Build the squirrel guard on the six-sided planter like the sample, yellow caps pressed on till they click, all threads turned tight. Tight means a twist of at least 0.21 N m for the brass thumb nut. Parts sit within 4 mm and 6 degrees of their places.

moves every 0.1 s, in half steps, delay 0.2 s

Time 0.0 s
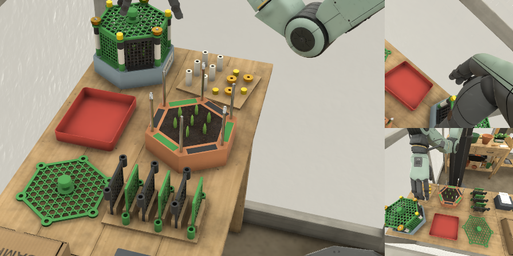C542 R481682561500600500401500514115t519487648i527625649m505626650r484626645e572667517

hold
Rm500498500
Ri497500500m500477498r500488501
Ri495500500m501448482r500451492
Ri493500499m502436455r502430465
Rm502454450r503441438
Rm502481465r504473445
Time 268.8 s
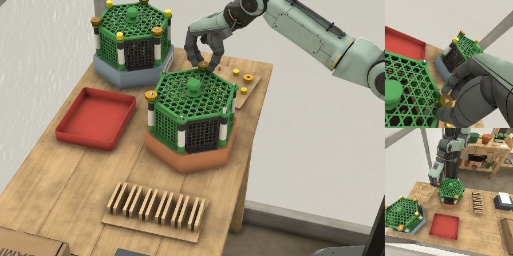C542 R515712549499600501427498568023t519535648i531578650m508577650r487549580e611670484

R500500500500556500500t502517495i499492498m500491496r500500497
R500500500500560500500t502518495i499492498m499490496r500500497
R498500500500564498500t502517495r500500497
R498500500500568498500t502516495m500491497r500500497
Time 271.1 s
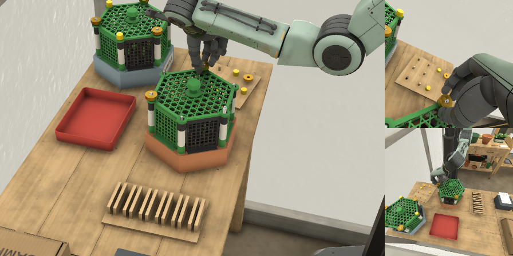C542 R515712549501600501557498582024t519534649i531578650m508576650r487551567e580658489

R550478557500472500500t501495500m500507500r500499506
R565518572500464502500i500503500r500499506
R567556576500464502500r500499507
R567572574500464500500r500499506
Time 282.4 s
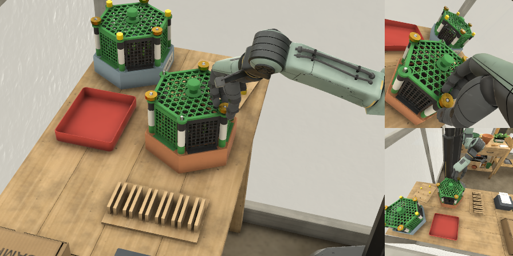C542 R527712505500600501457499590034t519531649i531584650m508583650r487550570e625673470

R500498500500440502500m500499500r500500504
R500498502500444502500r500500503
R500500502500446502500
R500500502500446502500
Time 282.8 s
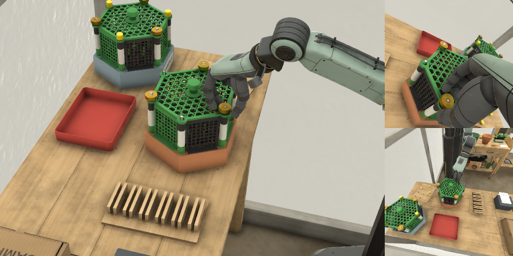C542 R527712505499600501419499559036t519529649i531584650m508584650r487549578e635673468

R500500502500446500500
R500500500498446500500
R500500500498444500500
R500500502500440500500
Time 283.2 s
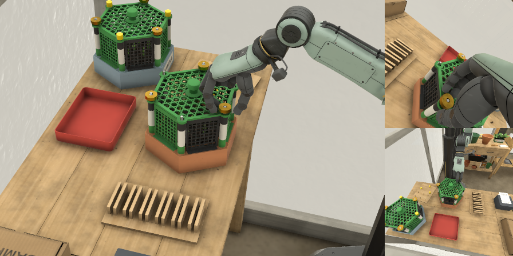C542 R527712505498600501402498520036t519529649i531584650m508584650r487548580e635673468

R498500502500436500500
R500500502500432500500
R500500502500426498500
R500500500500418498500
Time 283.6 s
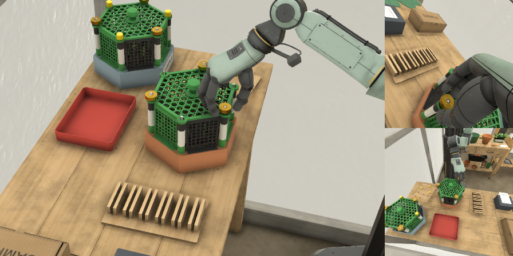C542 R527712505498600500404498473036t519529649i531584650m508584650r487548580e627673472

R498500500500412498500
R498500500500414498500
R500500500500424498500
R500500500500442498500
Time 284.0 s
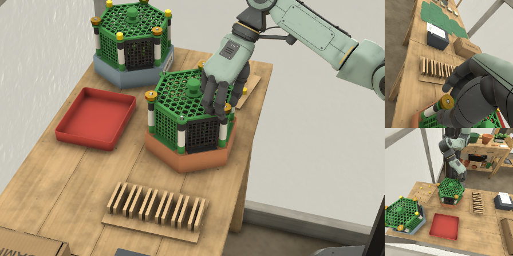C542 R526712506498600499439498421036t519529649i531584650m508584650r487548580e613671482

R500500500500470498500
hold
hold
hold
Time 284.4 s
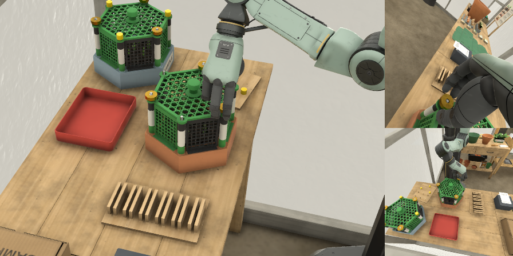C542 R526712506499600498470498405036t519529649i531584650m508584650r487548580e602667489

R500498500t500504500i500496500m500497500
Rt500506500i500494500m500494500
Rt500506500i500494500
Rt500506500i500494500m500494500
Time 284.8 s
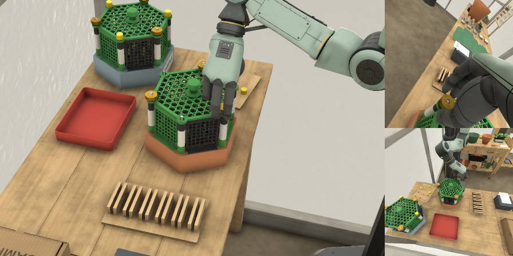C542 R526712506499600498469498405032t519531649i531581650m508582650r487548580e602667490

R500500500500504500500t500503499i500498499m500499499
R500500500500512500500t501508497i499497498m500498498r500500497
R502500500500532500500t501507498i499498499r500500496
R502500498500554500500t501509498i499497499m500497499
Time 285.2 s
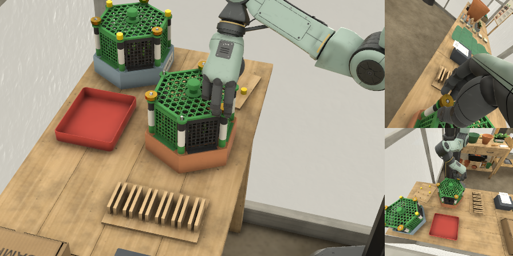C542 R526712506499600498467498406024t519534649i531576650m508577650r487548579e602667489

R502498498500572500500t502514496i499494498m500495498r500500497
R502498498500584500500t502518495i499492498m500493498r500500497
R500500498500586500500r500500497
R500498498502584502500i499492498m500492497r500501497
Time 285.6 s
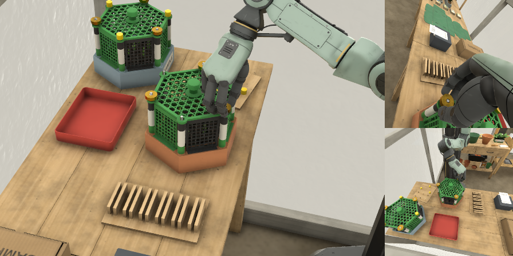C542 R527712506499600498429498430021t519536648i530576649m508577649r487549575e611671484

R500498498502578502500r500501497
R500498500502570502500t503516495i499493498r500501497
R500498500502566502500t503515496m499492498r500501497
R500500500500562502500t502514496i499494498
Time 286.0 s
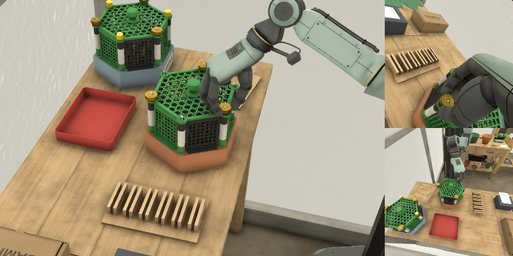C542 R527712505499600499401499484020t519537648i531575649m508577649r487550571e626673472

R500498500500556502500m499493498r500501498
R500498500502554500500t502513497r500501499
R500500500500554500500t502512497i499494499m500494498
R500498500500554500500
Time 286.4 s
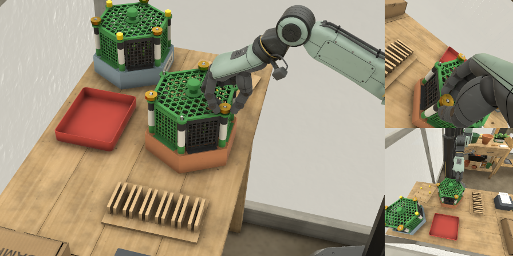C542 R527712505498600500405498530021t519537648i531576649m508577650r487551568e635673468

R500498500500554500500i499495499
R500500500500556500500t501511497m500495498
R500500500500560498500t501510497
R500500500500564498500t501509498i499496499
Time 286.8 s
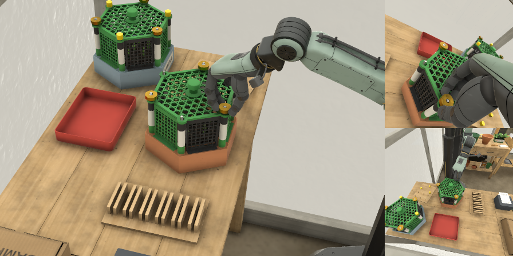C542 R526712505498600501425498566021t520536648i531576650m508577650r487551568e635673468

R500500500500570500500
R502500502500576500500
R502500500500582498500m500496499
R500500500500582498500
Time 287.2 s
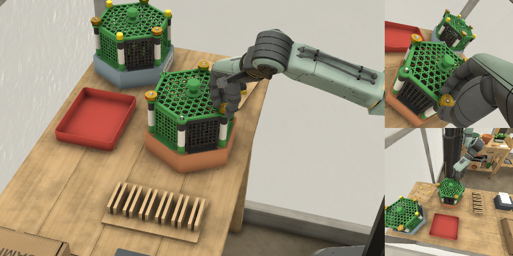C542 R526712505499600502468498595021t520536649i531576650m508577649r487551568e627673470

R500500500500568498500
R502500502498550498500
R502500502498528498500
Rt500508498
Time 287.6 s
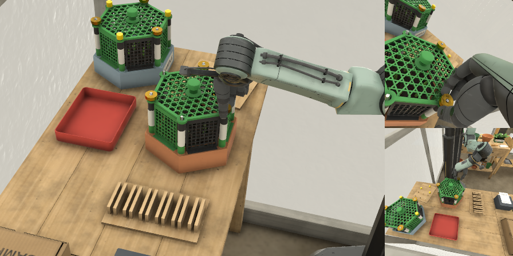C542 R526712505500600502523498597021t520536649i531576650m508577650r487551568e610671470

hold
Ri499497499m500497499
Rt500507498m500498499
Rt500503500i500499500m500499500
R502500500500496500500t500499500i500501500m500501500
R502500500500486500500
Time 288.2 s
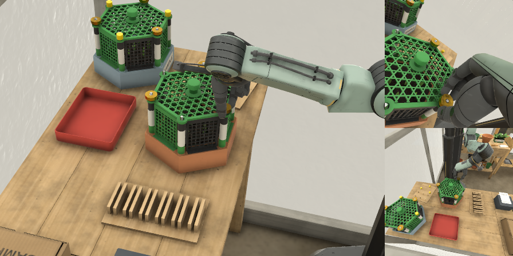C542 R526712505501600502531498595022t520535649i531576650m508576650r487551568e605670470

R502500500500474500500i500501500m500501500
R502500500500448500500t500499500i500501500m500501500
R502500500500422500500t500498500i500503500m500503500
R502500500500414502500t500495500i500507500m500506500r500499503
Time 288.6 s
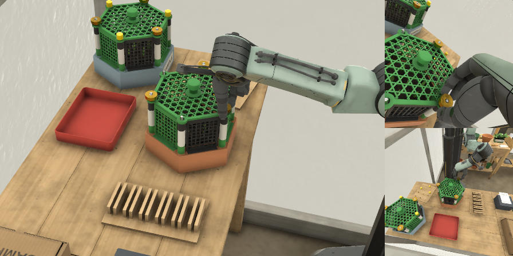C542 R526712505501600502521498598025t520533649i531577650m508577650r487551568e608671470

R502498500500418502500i500507500m500505500r500499506
R500498500500426502500t500498500i500503500r500499506
R500500500500432502500r500499507
R500500500500436502500r500499506
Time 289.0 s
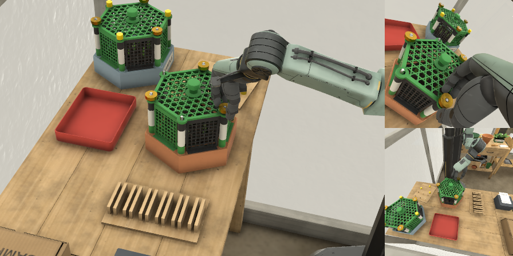C542 R527712505500600502462499593035t520529649i531584650m508583650r487550571e626673470

R500498500498440502500t499500500i500499500r500499505
R500498500498444502500
R500500502500446502500
R498498502500446502500
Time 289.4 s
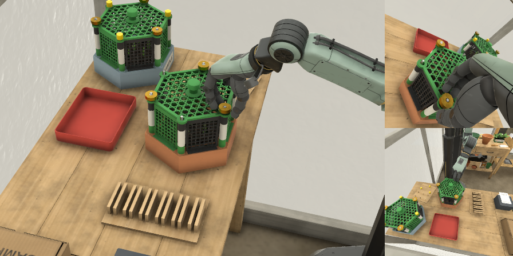C542 R527712505500600501422499563035t520529649i531584650m508583650r487549579e635673468

R500498500500444502500
R500500500500444500500
R500500502500444500500
R500500502498440500500
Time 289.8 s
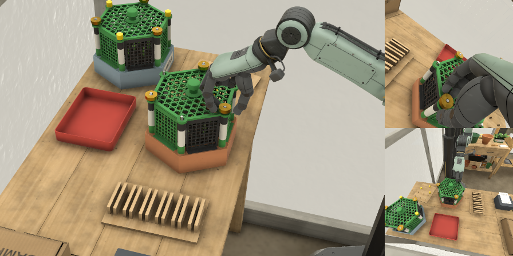C542 R527712505498600501403498525035t519529649i531583650m508583650r487549580e635673468

R498500502500436500500
R500502502500430498500
R500502500500424498500
R498500500500418498500
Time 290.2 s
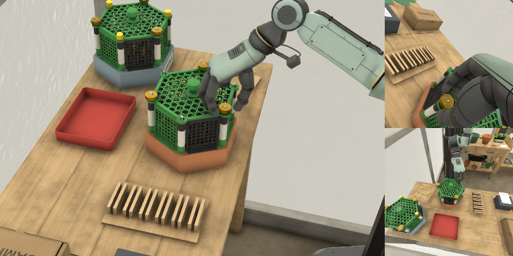C542 R527712506498600500402498479035t519529649i531583650m508583650r487549580e627673472

R498500502500412498500
R500500502500414498500
R500498500500426498500
R500498498500446498500
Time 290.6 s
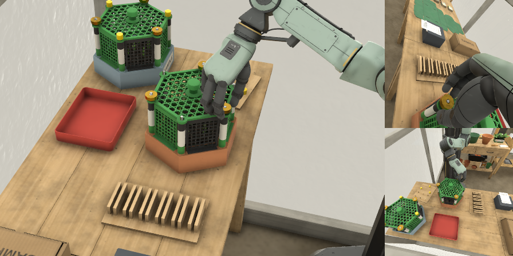C542 R527712506498600499433498425035t519529649i531583650m508583650r487549580e612671483

R500500498500472498500
R500500500
hold
hold
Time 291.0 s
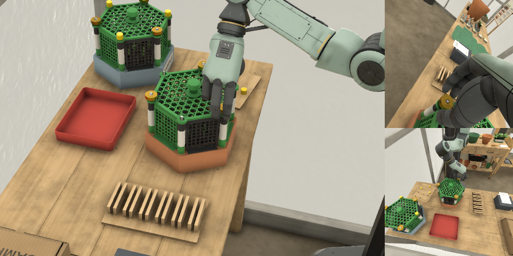C542 R526712506499600499469498405035t519529649i531583650m508583650r487549580e602667489

Rt500504500i500496500m500497500
Rt500506500i500494500m500495500
Rt500506500i500494500m500495500
R500500500500502500500t500505500i500495500m500495500
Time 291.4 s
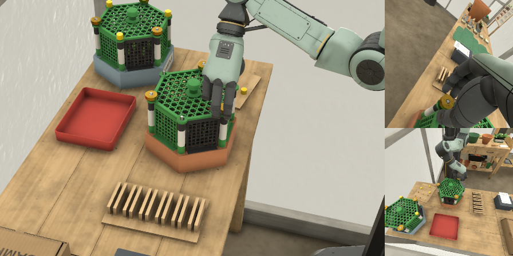C542 R527712506499600499469498405034t519530649i531582650m508583650r487549580e602667489

R500500500500506500500t500502499i500498499m500499499
R500500500500512500500t501507498i499497499m500498499r500500498
R502500500500530500500t501512496i499496498m499496498r500500496
R502498500500552500500t501513496i499495498m499495498
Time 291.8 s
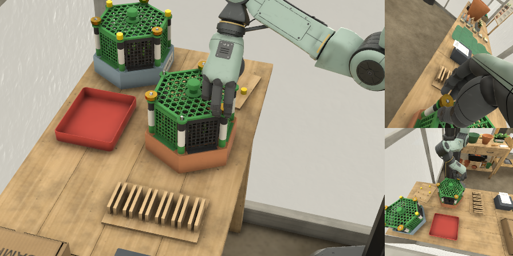C542 R526712506499600499467498406023t519534649i531576650m508578650r487549580e602667489

R502498500500572500500t502513496i499494498m500494498r500500496
R500498498500584502500t502515496i499492498m500492497r500500497
R500498498500586502500t502516495r500500497
R500498500500582502500t502517495i499491498m499491497r500501497
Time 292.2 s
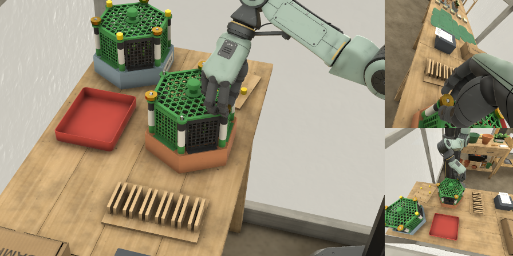C542 R527712506500600499435499424021t519537648i531576649m508578649r487549575e611671484

R500498500502576502500r500501497
R500498500502572502500r500501497
R500498500500566500500t502516496i498492498m500492497r500501497
R500498500500560500500t502515496i498493498m500493497
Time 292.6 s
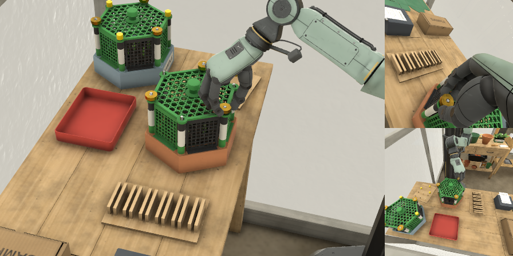C542 R527712506499600499403499478020t519537648i531575650m508577649r487550571e626673472

R500498500502556502500t501514497r499501498
R500498500502554502500t501513497i499494498m500494498
R500498500500554500500t501512497r500501499
R500498502500554500500t501511497i499495498m500495498
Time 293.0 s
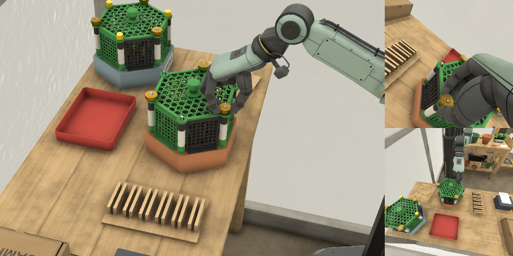C542 R527712505498600500403498525020t520536648i531575650m508577649r487551568e635673468

R500500502500556500500t501509497m500495498
R500500502500558500500i499496499
R502498502500560500500m500496499
R502498500500562500500t501512497i499495499m500495498
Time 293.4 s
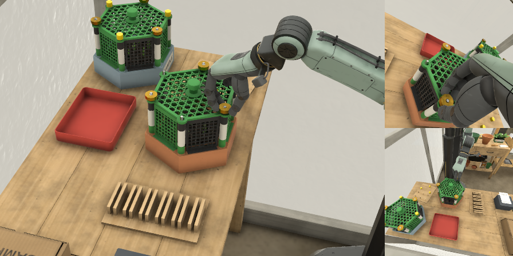C542 R526712505498600501422498563021t519536649i531575649m508577649r486552567e635673468

R500500500500568498500t500513497i499493498m500494498
R500500502500576498500
R500500502500582498500
R500500502500584498500
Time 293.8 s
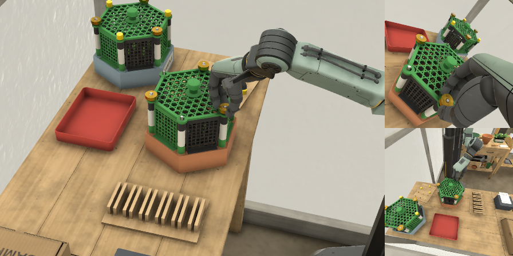C542 R526712505499600502461498592021t520536648i531575650m508577649r487552567e627673470

R502500502500570498500t501512497i498495499
R502500502500550498500t501511497
R502498502500528498500m500495498
Rt501510497
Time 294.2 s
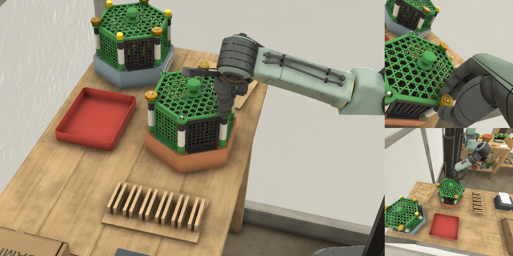C542 R526712505500600502519498598020t519536649i531574650m508577649r487552567e609671470

Rt501510498i500496499m500496499
hold
R502500500500500500500
hold
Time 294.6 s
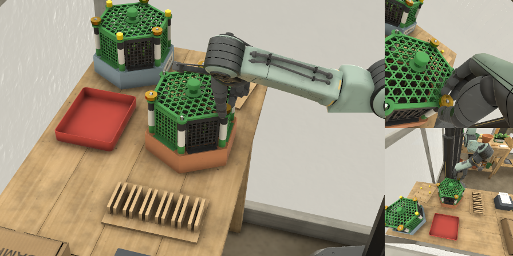C542 R526712506501600502532497595021t519535649i531575650m509577649r487552567e605670470

hold
hold
R502500502498498500500t500509498
R504500501498494500500t500504499i499498499m500498499
R504500501498484500500t501500500i500501500m500501500
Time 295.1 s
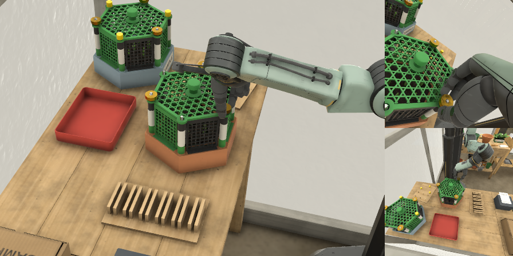C542 R526712505501600503532497595021t519536649i531575650m509577650r487552567e605670470

R504500499500470500500t500499500
R502500500500442500500i500501500m500501500
R502500500498418500500t499500500i500501500m500502500
R504500499500414500500t499499500i500502500m500503500
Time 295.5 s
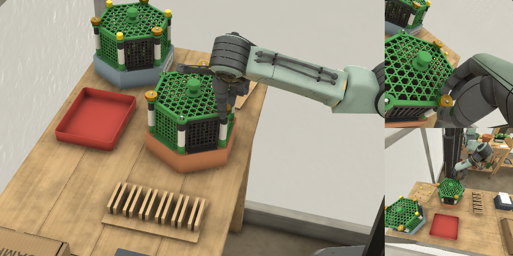C542 R526712505501600502521498598024t521534649i531576650m509578650r487552567e608671470

R502500500500418502500t499495500i500506500m500506500r500499502
R500500500500424502500i499507499m500504500r500498506
R500500500500430502500r500497508
R500498498500434502500i500501500r500498508
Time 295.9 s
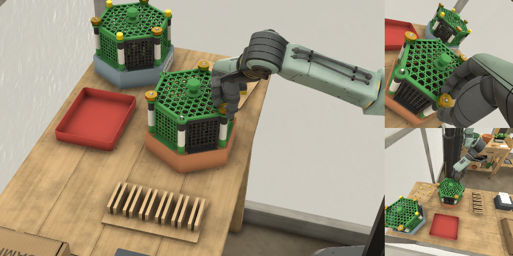C542 R527712506501600502462499592029t520532649i531579650m509581650r487551568e626673470

R500498500499438504500r500499506
R500498500499442504500r500500504
R502498500500444502500
R500498500500444502500
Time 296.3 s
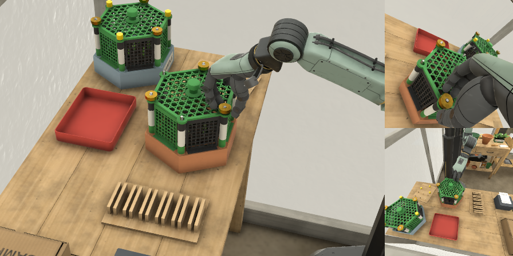C542 R527712506500600501422499563036t519529649i531584650m509583650r487548577e635673468

R498498502500444502500
R498498502500446502500t500501500
R500500502500444500500
R500500500500440500500
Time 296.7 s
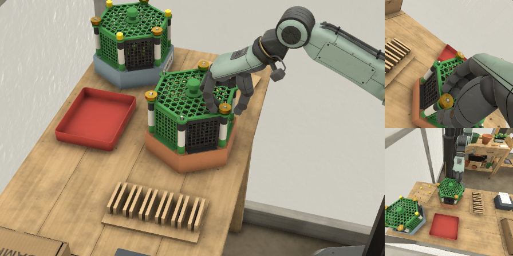C542 R527712506499600501403499524036t519528649i531583650m509583650r487549579e634673468

R500500500498436500500
R500500502498430498500
R498500502500424498500
R498500502500418500500
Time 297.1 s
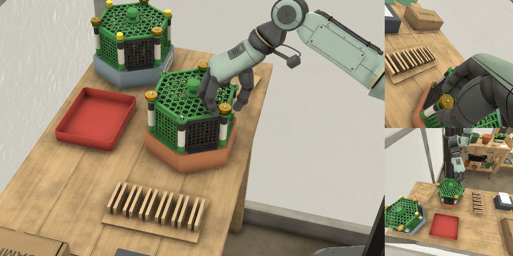C542 R527712505498600500402498478035t519529649i531583650m509583650r487549579e627673472

R500500502500412500500
R500500500500414498500
R498500500500426498500
R498500500500448498500
